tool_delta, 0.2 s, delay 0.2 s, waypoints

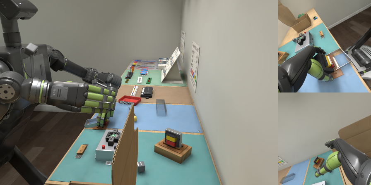R -123 215 602, 52 41 75, 85 -11 -52, 96, tips 15 -12 123, 21 106 124, 4 106 125, -13 107 122, -28 104 102. L -196 517 1048, -20 98 2, 6 0 100, 84, tips 15 3 125, 24 -96 125, 6 -96 125, -10 -41 66, -22 -40 59. Base. Camera 551, 0 33 94, 100 0 0

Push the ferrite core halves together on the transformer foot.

R500500500500500500500 L500500500500500500487t500494500i499509500m500508500r500500500l500500499 B500500500
